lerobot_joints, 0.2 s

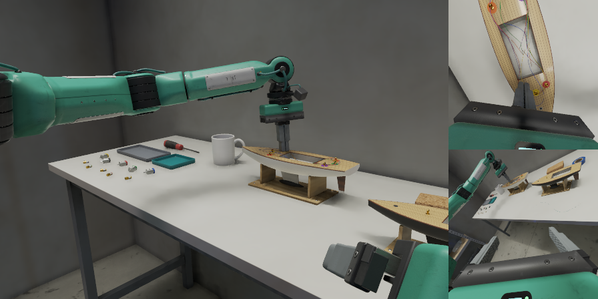R joints 44 21 -21 98 -88 87 -15, 608 -66 975, -2 90 -43, 89 -18 -42, 110. L joints 81 67 -72 61 -93 94 -80, 622 660 909, 6 -8 -100, -96 -28 -4, 1. Torso joints 537. Camera 477 -300 1153, -2 97 -25, 100 1 -4
{"right_j1.pos": 44.2, "right_j2.pos": 21.2, "right_j3.pos": -20.9, "right_j4.pos": 97.5, "right_j5.pos": -87.6, "right_j6.pos": 87.0, "right_j7.pos": -15.2, "right_grip.pos": 100, "left_j1.pos": 81.1, "left_j2.pos": 66.9, "left_j3.pos": -71.6, "left_j4.pos": 61.1, "left_j5.pos": -93.3, "left_j6.pos": 94.1, "left_j7.pos": -80.2, "left_grip.pos": 1, "t1.pos": 537.2}

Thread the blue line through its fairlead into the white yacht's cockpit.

{"right_j1.pos": 44.2, "right_j2.pos": 21.2, "right_j3.pos": -20.8, "right_j4.pos": 97.5, "right_j5.pos": -87.6, "right_j6.pos": 87.0, "right_j7.pos": -15.2, "right_grip.pos": 100, "left_j1.pos": 81.2, "left_j2.pos": 66.9, "left_j3.pos": -71.6, "left_j4.pos": 61.5, "left_j5.pos": -93.3, "left_j6.pos": 94.2, "left_j7.pos": -79.8, "left_grip.pos": 5, "t1.pos": 537.2}
